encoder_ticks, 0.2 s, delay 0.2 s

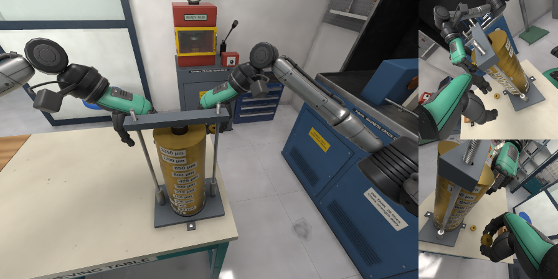R joints 66 40 -46 97 86 -82 -29, 511 -104 994, 0 -1 -100, 26 97 -1, 22, tips 15 26 124, 24 62 125, 5 63 125, -10 43 56, -22 41 51. L joints 84 48 -68 102 105 -72 -34, 472 80 1014, -1 -1 -100, -10 100 -1, 44, tips 14 -17 125, 23 -76 125, 7 -76 125, -10 -40 66, -21 -39 60. Torso joints 252. Base. Camera 136 -16 1310, 72 -15 -68, -18 -98 2
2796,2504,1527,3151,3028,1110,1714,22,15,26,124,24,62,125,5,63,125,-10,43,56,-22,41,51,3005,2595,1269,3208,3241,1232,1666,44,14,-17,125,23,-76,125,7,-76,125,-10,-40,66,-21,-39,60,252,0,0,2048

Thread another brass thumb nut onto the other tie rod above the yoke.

2877,2541,1591,3218,3100,1014,1823,7,17,44,119,22,53,122,5,54,121,-10,43,56,-21,41,52,2959,2407,1216,2979,3259,1208,1393,44,14,-17,125,23,-76,125,7,-76,125,-10,-40,66,-21,-39,60,252,0,0,2048
